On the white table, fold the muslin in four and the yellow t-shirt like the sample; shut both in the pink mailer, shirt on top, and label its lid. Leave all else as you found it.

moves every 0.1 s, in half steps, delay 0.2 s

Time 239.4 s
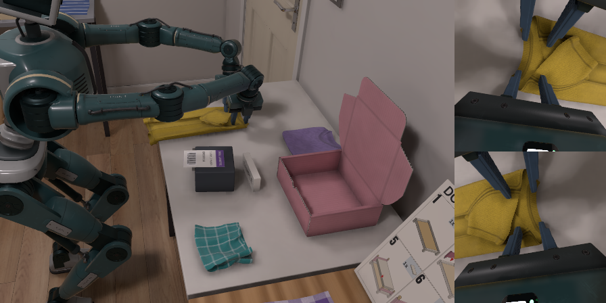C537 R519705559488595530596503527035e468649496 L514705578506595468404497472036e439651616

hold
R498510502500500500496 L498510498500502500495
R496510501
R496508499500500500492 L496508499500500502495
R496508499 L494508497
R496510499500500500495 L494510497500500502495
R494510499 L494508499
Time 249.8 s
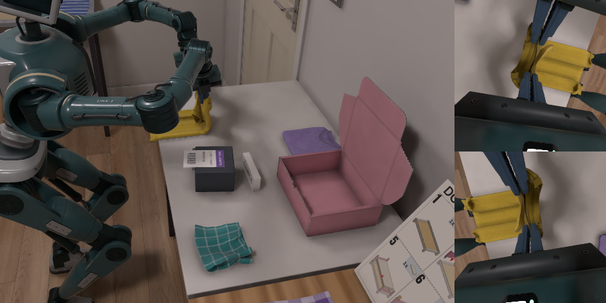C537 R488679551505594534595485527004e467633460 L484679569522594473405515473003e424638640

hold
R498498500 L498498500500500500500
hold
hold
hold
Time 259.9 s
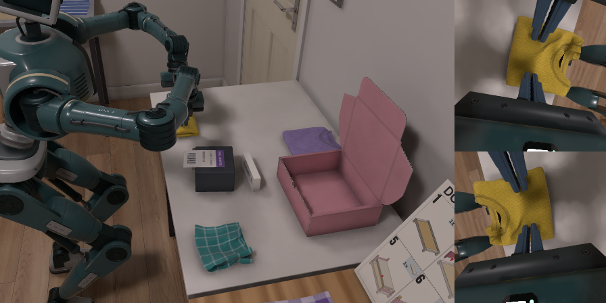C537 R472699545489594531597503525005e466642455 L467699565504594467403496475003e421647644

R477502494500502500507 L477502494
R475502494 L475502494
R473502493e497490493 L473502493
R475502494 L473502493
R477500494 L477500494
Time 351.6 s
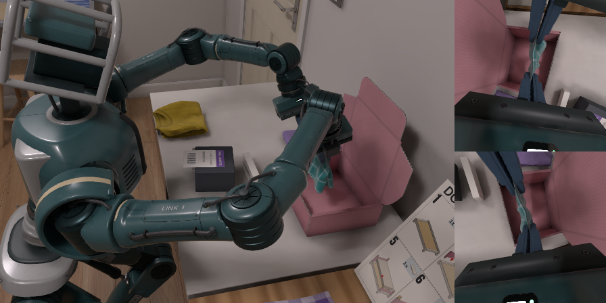C537 R567658453522590539592468522003e517621369 L561658472539589476409534478003e484624532

hold
hold
hold
hold
hold
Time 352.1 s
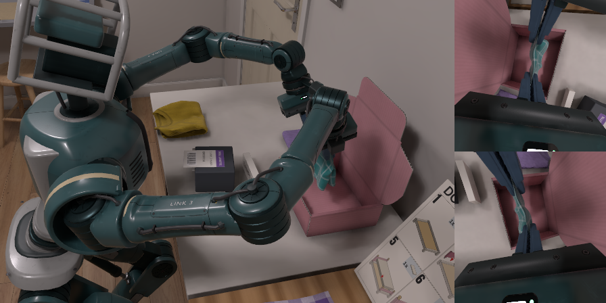C537 R569658455522590539592468522003e519621371 L563658474539589476409534478003e486624534

hold
hold
hold
hold
hold
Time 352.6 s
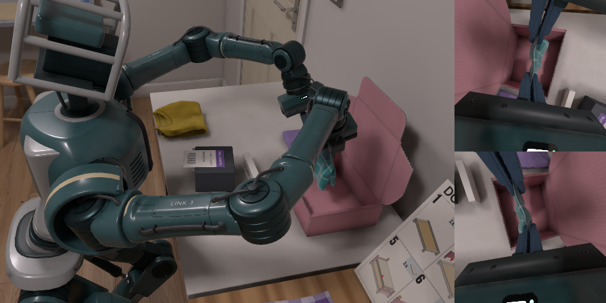C537 R569658455522590539592468522003e519621371 L564658474539589476409534478003e487624534

hold
R504502501 L504502501
R510504502500500498500 L510504502500500498500
R514506502501500496500 L514506502501500496500
R514506502501500496500 L516506503
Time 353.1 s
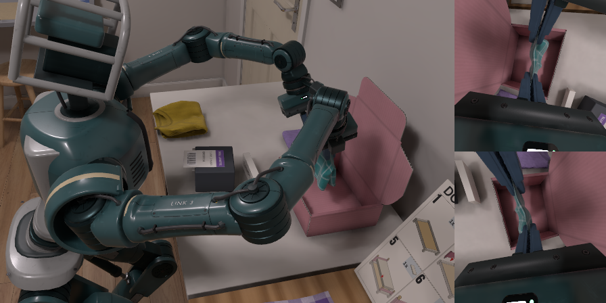C537 R569658455522590539592468522003e519621371 L564658474539589476409534478003e487624534

R516506503501500496500 L516506503501500496500
R518508503501500496500 L517508505
R518508503501500496500 L517510505501500496500
R518510503503500494500 L520510503501500496500
R518510503503500494500 L520510503501500496500
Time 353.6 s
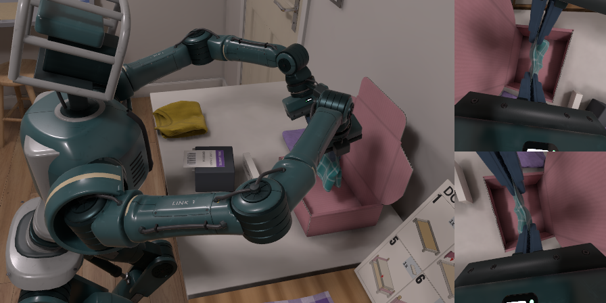C537 R574660456525588539591464522003e520623372 L569660475542588477410537478003e488626533

R520512503501500494500 L520512503501500496500
R519512505501500494500 L519514505501500494500
R519514505501500494500 L519514505503500494500
R520514503501500494500 L522514504503500494500
R520516503501500494500 L522516504501500494500
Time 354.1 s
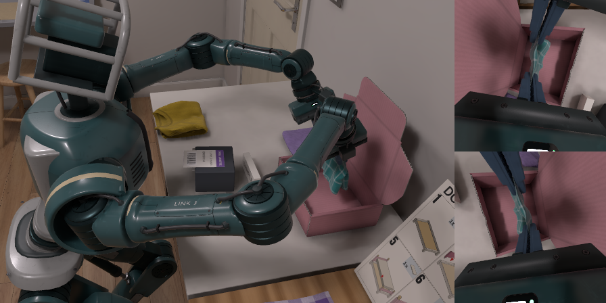C537 R579663457530586541589459521003e521625374 L574663476546586477411541479003e489629531

R520518503501500492500 L520518503501500494500
R517518505503500492500 L519518505501500494500
R517518505503500494500 L520520503
R520520503501500496500 L519520505501500496500
R519524505 L519522505501500496500
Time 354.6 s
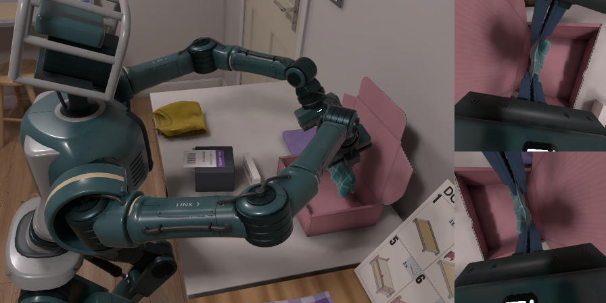C537 R584667458535584542586454521003e522627374 L579667477549584479413546480003e490631530

R519524505500500498500 L519524505
R517526505501500496500 L520526503500500498500
R518526503 L518526503e503510492
R515524505 L515528505500500498500e503510494
R512526504500500498500 L513526504501500496500e503510496
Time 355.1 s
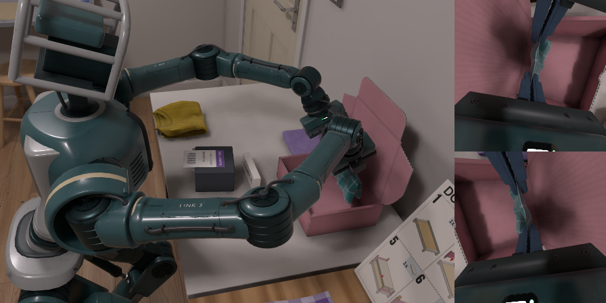C537 R589674459537583542585451520003e523632377 L585674478552583479415548480003e492636527

R508528501 L510526504
R504524501 L506524501
R498522500500500502500 L498524500500500502500
R492524499499500504500 L492524499499500504500
R487522496499500506500 L488522498499500506500
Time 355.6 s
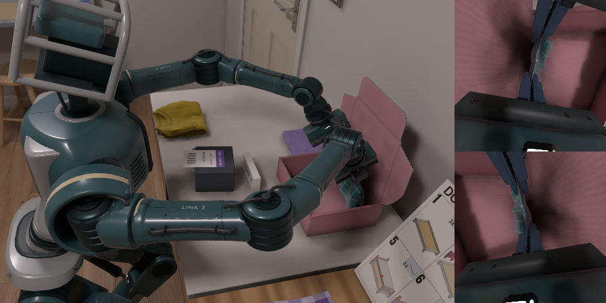C537 R592680460538582542584450520003e524635378 L587680479553582479415550480003e493638527

R483520495499500506500 L484522497499500506500
R483518495499500506500 L483520495499500506500
R485518495499500508500 L485518495499500506500
R487516496499500508500 L485516495499500508500
R487514496499500508500 L484514497497500508500
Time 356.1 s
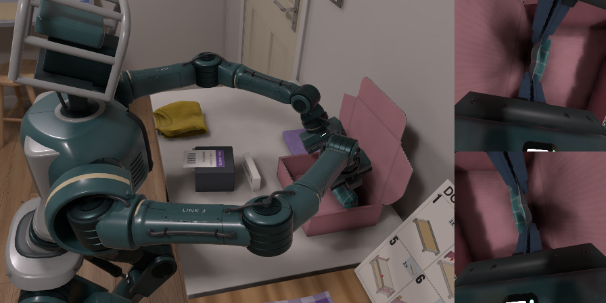C537 R588686459534584542587455521003e524637377 L584686478549584478413545480003e492641528

R484512497497500506500 L487512496497500508500
R486512498497500506500 L487512496499500506500
R488510498499500506500 L487510496499500506500
R488508496499500506500 L488510498499500506500
R488508496499500506500 L488508498499500506500
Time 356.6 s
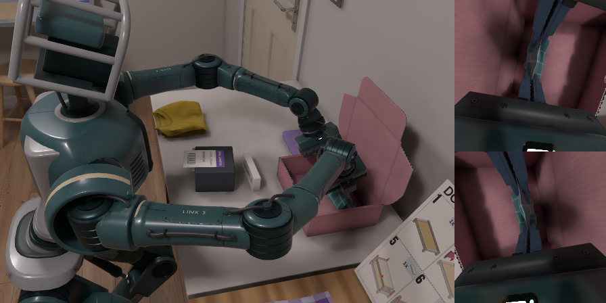C537 R584690458529587540589460521003e524638376 L580690477544587477411540479003e492642529

R490508496 L490506498499500504500
R494504499500500502500 L494504499
hold
L500500500
hold
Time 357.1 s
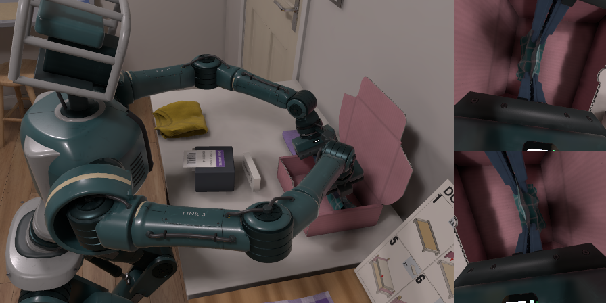C537 R582691457526588540591464521003e524638375 L577692476541588476409536479003e492643530

R500500500
R496504499500500502500 L496502499500500502500
R492508499499500504500 L492506499499500506500
R488510498499500506500 L488510496497500508500
R487512496497500508500 L487512496497500508500
R485514495497500508500 L485512495499500508500
R483514495496500510500 L483514495499500508500
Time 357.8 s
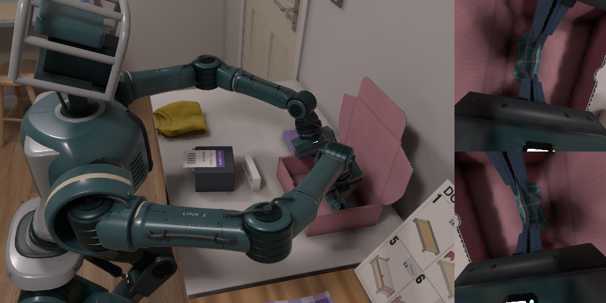C537 R580693457523589539592466522003e524639375 L576693476538589475408533478003e492644530

R481516495498500510500 L481516495496500510500
R480516497498500510500 L480516497496500510500
R481516495496500510500e500498500 L481514495498500510500e502502502
R481514495496500510500 L483514495498500510500e500498500
R482512497499500508500 L483514495499500508500
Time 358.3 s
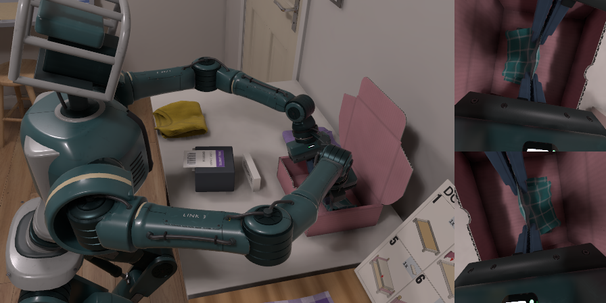C537 R575697456515592537594476522003e524640375 L571697475530592473406524477003e492645530

R485512495499500506500 L484512497499500506500
R488510496499500506500 L487510496499500506500
R490508498499500506500 L490508496497500506500
R494506499 L494504499
R498502500
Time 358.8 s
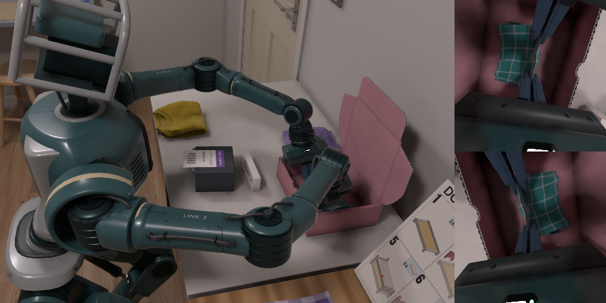C537 R571700455510593536596481523003e524641374 L567700474525593473404519477003e491646531

L500500500
hold
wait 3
L498502498
hold
hold
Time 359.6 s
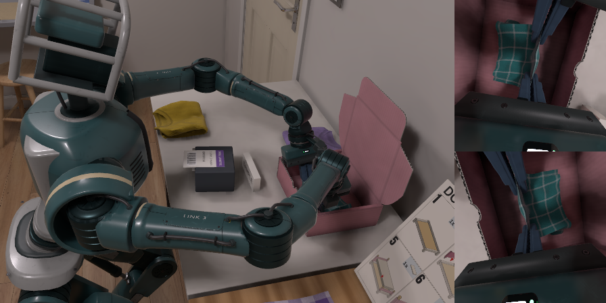C537 R571701455508593535596483523003e524641374 L566701474524593472404517477003e491646531

hold
R496500499500500500510 L498498502502500502510
R494500499500500500509 L496498501502502502509
R494498497500500502500 L496498499
R494498497500500502506 L494498499500500502505
R494498499500500502500 L494498499
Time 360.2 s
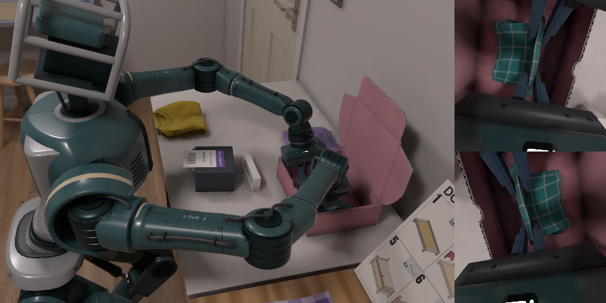C537 R570701455508593535596483523012e524641374 L565701473522593472404516478012e491646531

R494498499500500502507 L494496499500500500508
R496496499 L496496499500500500500
R496494499 L496494499
R496492499 L494492499
R494490499500500500505 L494490499500500500505
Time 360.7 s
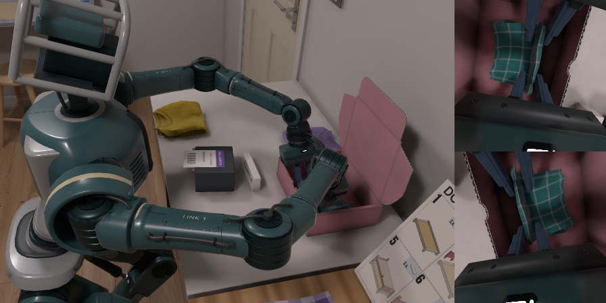C537 R568700454507593535596484523021e523641373 L564700473522594472404516478021e491646532

R494488499 L496488499
R496486497 L496488499
R496484497 L494486499
R494484499500500498500 L494484499
R494482499 L494480497500500498500
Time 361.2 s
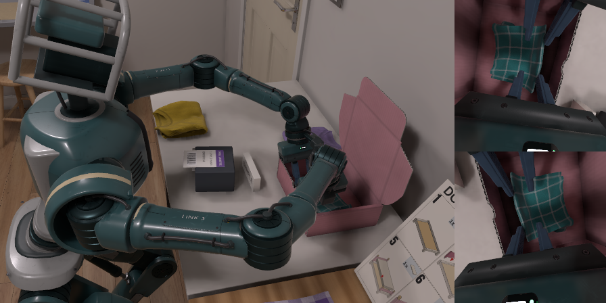C537 R567696454507593535596484523026e523639372 L563697473522594472404516478026e491644533

R496480499 L496478497
R496478499500500498500 L496478499
R496478499 L496478499500500498500
R496478499500500498500 L496478499
R496478499500500498500 L496478499500500498500
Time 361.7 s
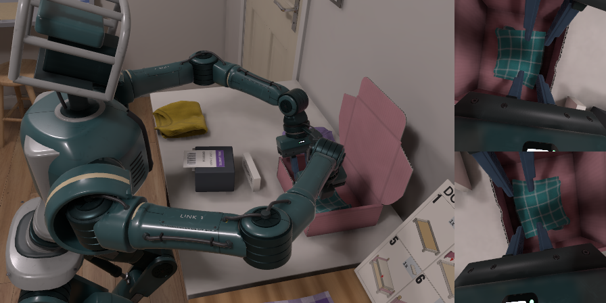C537 R566692454508593535596483523026e522637371 L561692473523593472404517477026e490642534

R498478500500500498500 L498478500500500498500
R498478500501500496500 L498478500501500496500e495480505
R496476499 L496476499
R496476499500500498500 L496478499502500498500
R498486500 L498486498
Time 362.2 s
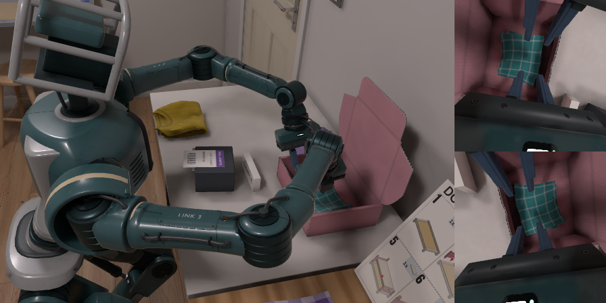C537 R565686454511593536595480523026e522634369 L561686473525593473405520478026e489639535

R500496500 L500496498500500498500
hold
hold
L500500500
B498501500
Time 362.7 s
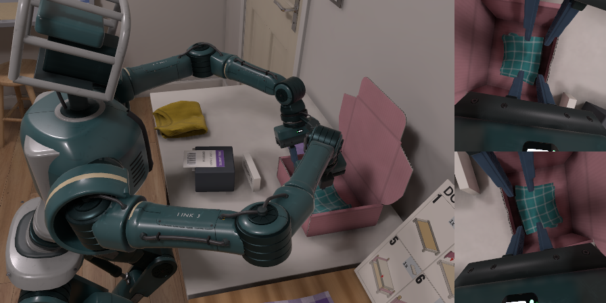C537 R565683453511593536595480523026e521632369 L560683472527593473405521478026e489637535

B497504500
B495508500
B493512500
B491515500
B490518500
B488521500
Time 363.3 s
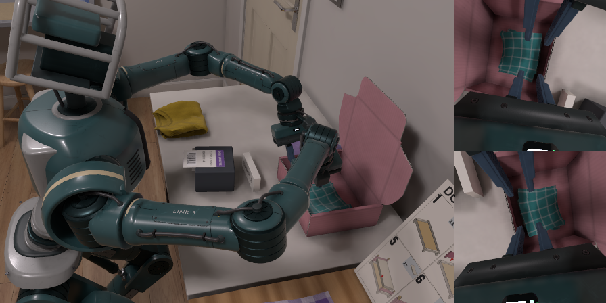C537 R562683456511593536595480523026e519632371 L558683475527593473405521478026e486637538

B486523500
B484526500
B483528500
B481531500
B480533500
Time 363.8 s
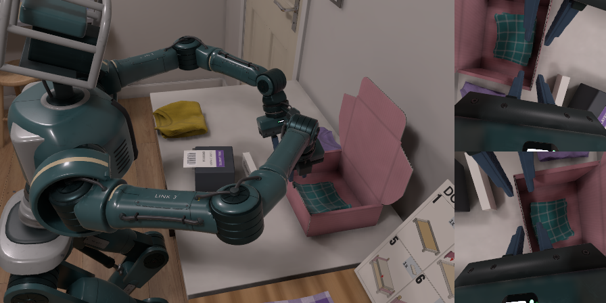C537 R553683465511593536595480523026e509632381 L548683484527593473405521478026e477637547

B479535500
B479536500
B478537500
B477539500
B476540499
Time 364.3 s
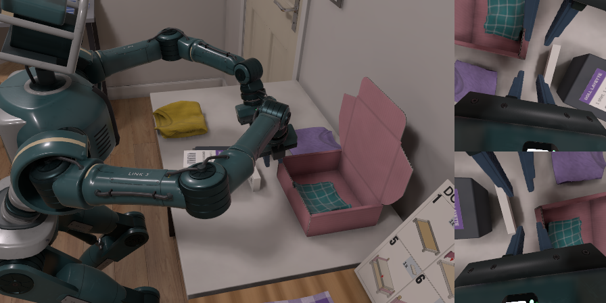C537 R537683482511593536595480523026e492632399 L532683501527593473405521478026e459637566

B476540499
B476540500
B476540500
B476539500
B477538500
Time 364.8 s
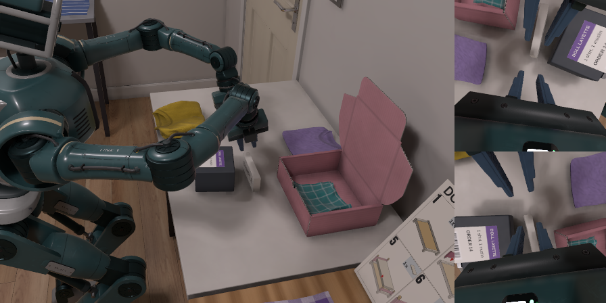C537 R521683498511593536595480523026e478632413 L517683517527593473405521478026e445637580

B478537500
B479536500
B479535500
B480533500
B481531500
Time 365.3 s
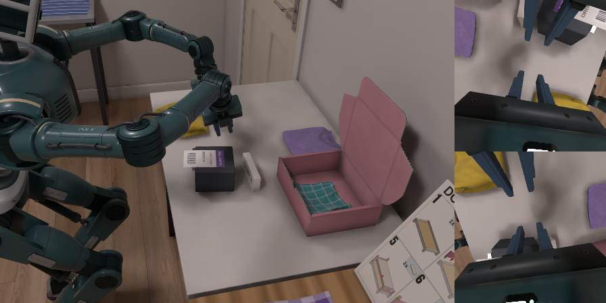C537 R504683515511593536595480523026e461632430 L500683534527593473405521478026e429637597

B483529500
B484526500
B486523500
B487521500
B489518500
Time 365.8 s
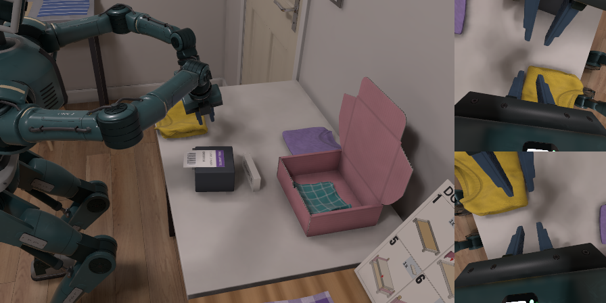C537 R491683529511593536595480523026e448632444 L487683548527593473405521478026e415637611

B491515500
B493512500
B495509500
B497505500
hold
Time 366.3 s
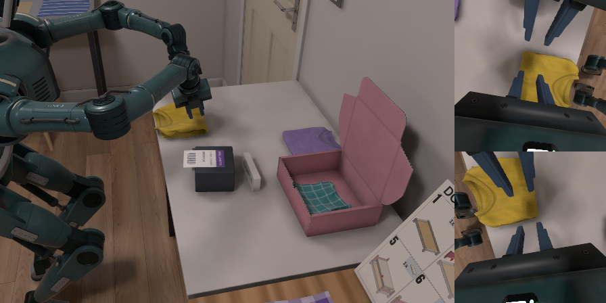C537 R483683536511593536595480523026e440632452 L479683555527593473405521478026e408637618

hold
hold
hold
R494500499500500498500 L498502502500500498500
R487500496501500494500 L494506501501500496497
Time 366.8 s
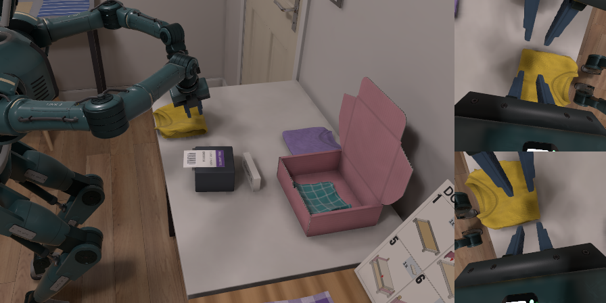C537 R482683537511593536595480523026e439632453 L478683556527593473405521478026e407637619

R483500495501500492500 L491510503501500496500
R481500495504500490500 L489510504501500496497
R476500496504500490500 L489512504501500494500
R475500494502500490503 L489514502501500494500
R473502493502500488500 L487516504501500494500
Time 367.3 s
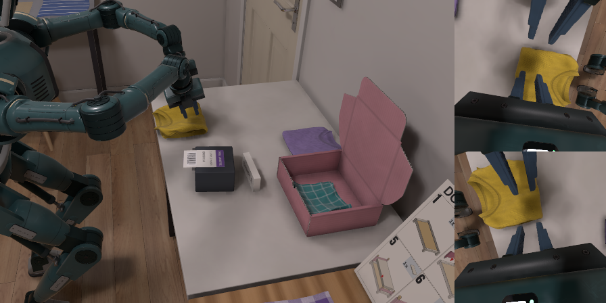C537 R478683536517591538594473522026e437631447 L476685557530592474406524478021e405637623

R471502493504500487500 L487516504503500492495
R466502494504498487500 L487518504503500492500
R465502494504498487500 L488518502501500492500
R467502492504500487500 L488520502501498492500
R465502492502500486504 L489518502502498490496
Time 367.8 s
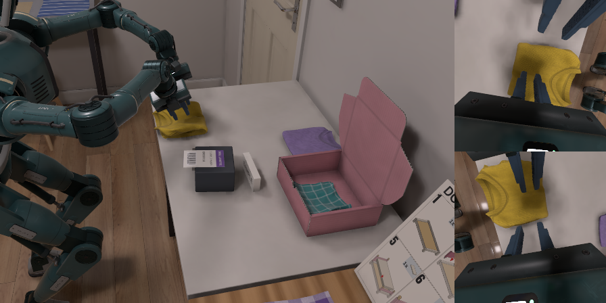C537 R471683535527588540590463521029e435631442 L473689557535590475407530479016e403638626

R465504494502500486500 L490518500501500492500
R464506496504500487503 L490520498501500494500
R464508496504500488500 L490522498501500494500
R462512496502500488503e497500495 L490522498
R464514498502500488500e499500496 L492520499501500496500
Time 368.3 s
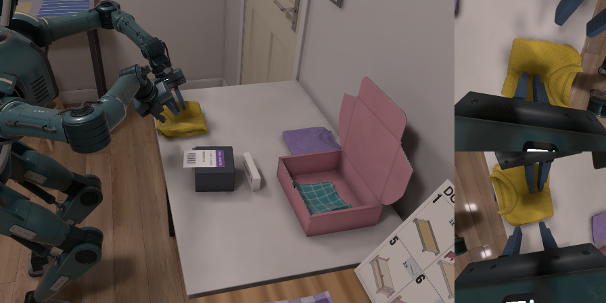C537 R462684533538582543585450520036e432631436 L470694558542588476410537478012e401641629

R465512500504500488500 L492518499503500496503
R467514501502500490500 L494518499
R469514501501500492504 L494518499500500498496
R473514502501500492500 L494516499
R476512500501500492500 L496514499500500498500
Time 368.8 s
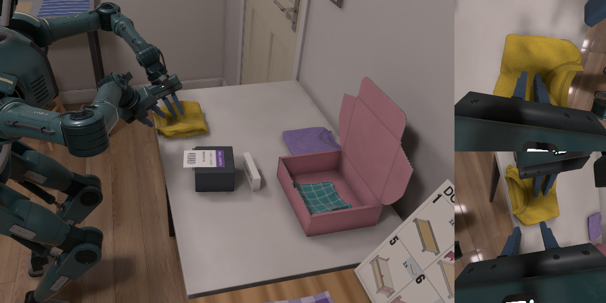C537 R452687533547577544579441518039e432632435 L468699557545587478411541479015e400643630

R480512501501500494500 L498512500
R484510501501500494500 L498510500500500498500e500496500
R490506500 L498506500e500492500
Le500498500
hold
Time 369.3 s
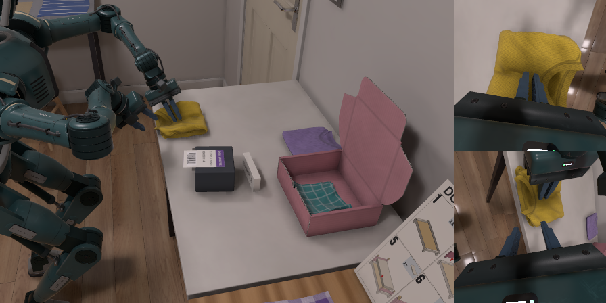C537 R446691533552573545575436518043e434636437 L467703557546586477412542479008e400644630

hold
hold
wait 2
L502498502
hold
hold
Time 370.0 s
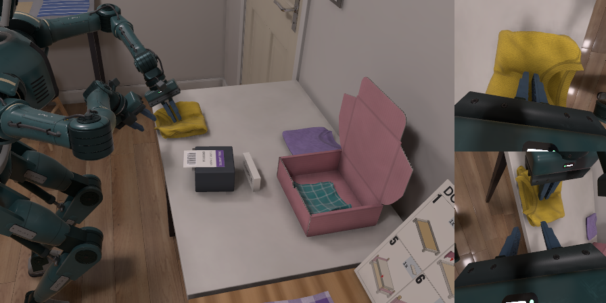C537 R446691533552573545575436518043e434636437 L467703557546586477412542479008e400644630

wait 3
L500502498
L500504498
hold
L502504500
hold
L502504498
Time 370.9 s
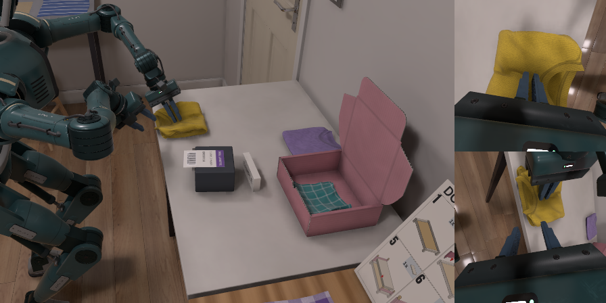C537 R446691533552573545575436518043e434636437 L467703557546586477412542479008e400644630

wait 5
L502502500
hold
hold
hold
hold
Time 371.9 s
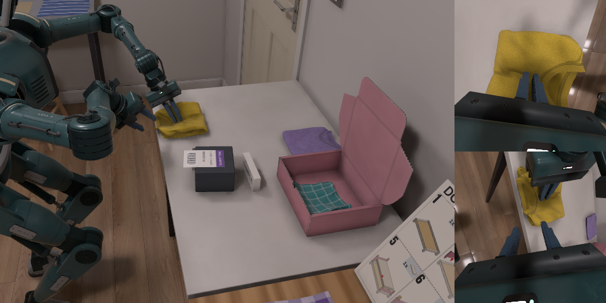C537 R446691533552573545575436518043e434636437 L468704557546586477412542479008e400644630

L498504500
L494504497
L490502496
L488502498
L486502498
L484504497
L485504495
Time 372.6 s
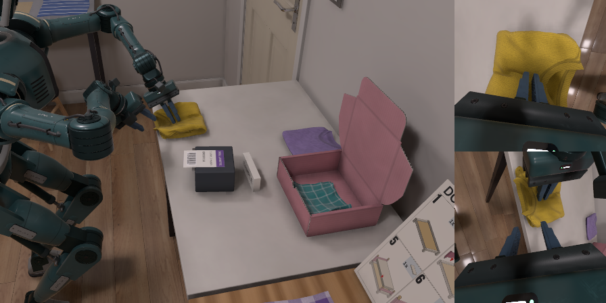C537 R446691533552573545575436518043e434636437 L466704556547585477412543479008e400644630

L485504495
L485502495
L482504497
L484504497
L486504498
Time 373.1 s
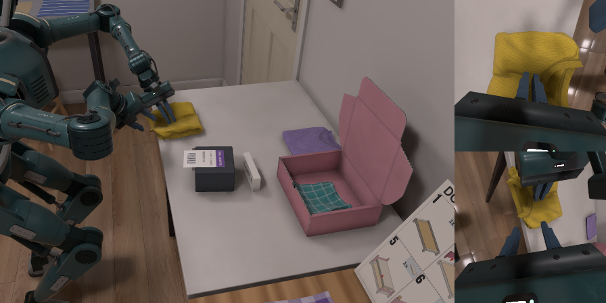C537 R446691533552573545575436518043e434636437 L462704555547585477412543479008e399644631

L488504496
L490502498
L494498499
L498492500
L498484498
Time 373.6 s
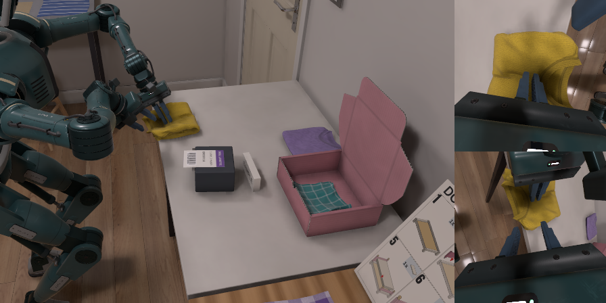C537 R446691533552573545575436518043e434636437 L459704555547585477412543479008e399645632

L498478498500500500504
L498476500500500498500
L498474502503500496505
L498474502503500494500
L496474501501500492503
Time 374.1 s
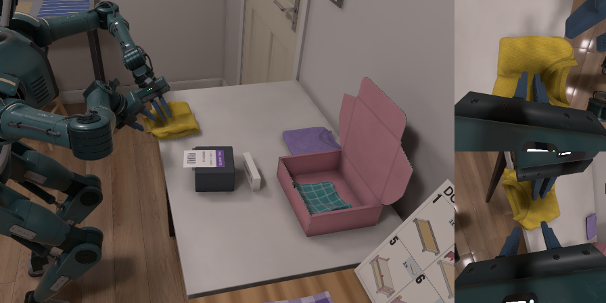C537 R446691533552573545575436518043e434636437 L458699555547585478412543479016e398642632

L494476501501500494500
L494478501501500494503
L496482501501500494500e495484503
L496486501501500496500
hold
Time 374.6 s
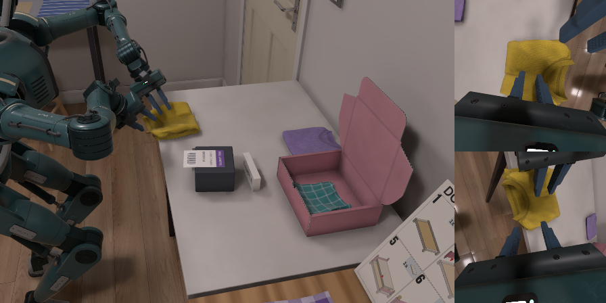C537 R446691533552573545575436518043e434636437 L457693555552583479415549480022e397639634

L500498502
hold
L500500500500500498500
hold
hold
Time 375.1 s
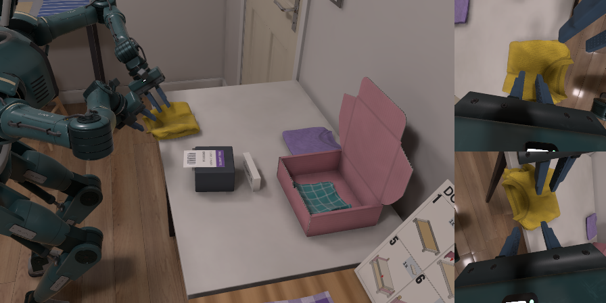C537 R446691533552573545575436518043e434636437 L457691555553582479416550480022e396638634

L500500502500500502500
L500500502499500506503
L499498504499500506500
L499500504499500506500
L499500504499500508500
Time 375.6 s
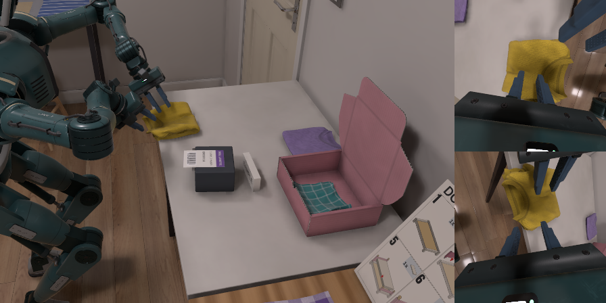C537 R446691533552573545575436518043e434636437 L457691556552583479415548480025e396638634

L499500504499500508503
L499500506499500508500
L499500506496500510500
L499500506496500512500
L499502508498500512505
